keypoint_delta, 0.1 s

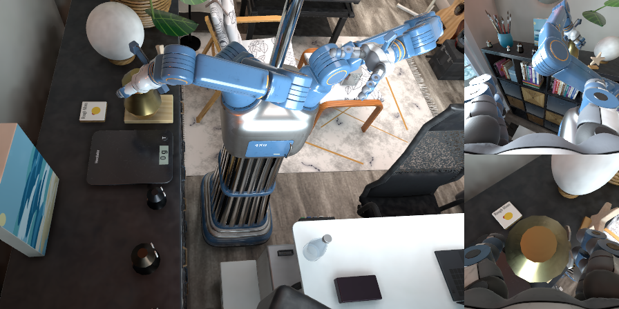R -172 696 632, -52 73 44, 64 -1 77, 96, tips 0 -62 116, 15 57 118, -16 57 118. L 383 619 648, -88 20 -43, -45 -7 89, 115, tips 0 72 116, 15 -71 117, -15 -71 117. Camera 2295, 9 85 51, 99 -10 0

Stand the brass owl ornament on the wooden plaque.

R514499490490500488511501513t500491500i500509500m501507500 L500500501
